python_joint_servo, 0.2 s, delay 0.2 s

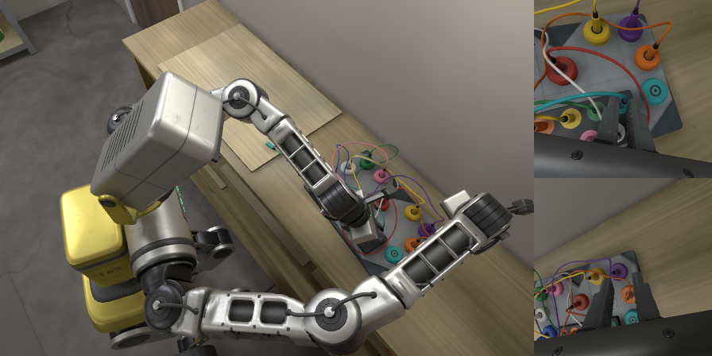R joints 113 32 -103 47 111 -79 11, 644 -266 177, 37 21 -91, 11 -98 -18, 24. L joints 113 -17 -110 63 -91 61 -112, 522 -184 75, 54 -17 -82, -29 -96 1, 11. Torso joints 243. Base. Camera 157 -435 928, 17 48 -86, 94 -35 -1
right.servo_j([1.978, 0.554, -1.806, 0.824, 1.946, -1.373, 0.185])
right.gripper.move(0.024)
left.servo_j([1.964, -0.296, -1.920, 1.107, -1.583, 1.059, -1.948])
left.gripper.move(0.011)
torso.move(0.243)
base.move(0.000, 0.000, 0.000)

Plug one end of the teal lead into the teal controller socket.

right.servo_j([1.974, 0.548, -1.805, 0.809, 1.948, -1.375, 0.177])
left.servo_j([1.922, -0.309, -1.952, 1.101, -1.603, 1.034, -1.933])
left.gripper.move(0.000)
